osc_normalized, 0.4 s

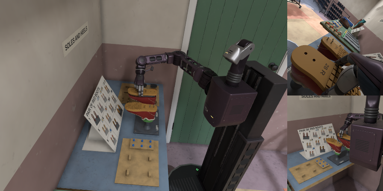R 408 -369 957, -3 2 -100, 27 96 1, 69, tips 13 -2 105, 20 81 107, 5 79 106, -8 36 47, -18 35 43. Base. Camera 669 707 1676, -21 -80 -56, -98 21 6

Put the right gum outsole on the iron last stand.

[-0.004, 0.004, -0.020, 0.000, 0.000, 0.000, -0.35, 0.000, 0.000, 0.000, 0.000, 0.000, 0.000, 0.000, 0.000, 0.000, 0.000, 0.000, 0.000, 0.000, 0.000, 0.000, 0.000, 0.000, 0.000]
